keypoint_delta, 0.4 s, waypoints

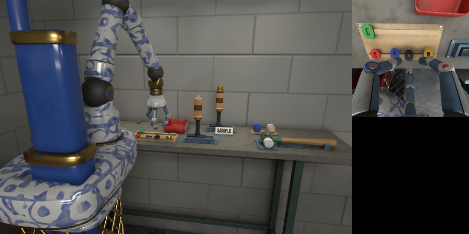R -91 351 1066, 1 100 0, 78 -1 -63, 43, tips 0 -30 146, 25 15 147, -26 14 147. Base. Camera 431, 0 28 96, 100 1 0

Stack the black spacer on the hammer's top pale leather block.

R500509499503500498497500504t500500500i500500500m500500500 B500500500
